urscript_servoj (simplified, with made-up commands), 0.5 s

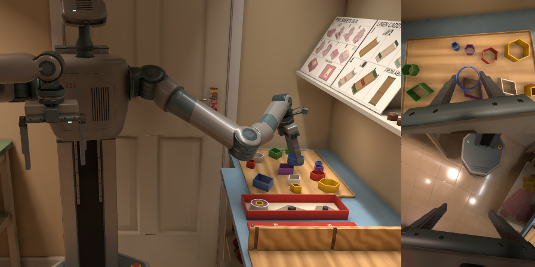R joints 105 33 -88 115 -74 94 -97, 510 -114 274, 0 0 -100, 0 100 0, 128. L joints 57 37 96 100 131 96 -52, 155 866 74, 6 34 -94, 98 -19 -1, 71. Torso joints 668. Base. Camera 1619 -95 694, -90 32 -30, 32 95 4
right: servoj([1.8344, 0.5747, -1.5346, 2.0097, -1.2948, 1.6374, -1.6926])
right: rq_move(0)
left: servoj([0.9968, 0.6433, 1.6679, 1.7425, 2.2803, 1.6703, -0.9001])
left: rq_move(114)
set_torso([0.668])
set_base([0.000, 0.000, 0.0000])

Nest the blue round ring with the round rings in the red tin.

right: servoj([1.8336, 0.5745, -1.5349, 2.0118, -1.2959, 1.6358, -1.6908])
left: servoj([1.1116, 0.3576, 1.6103, 2.0250, 2.2391, 1.7271, -1.1173])
left: rq_move(126)
set_torso([0.669])
set_base([0.000, 0.000, -0.0003])
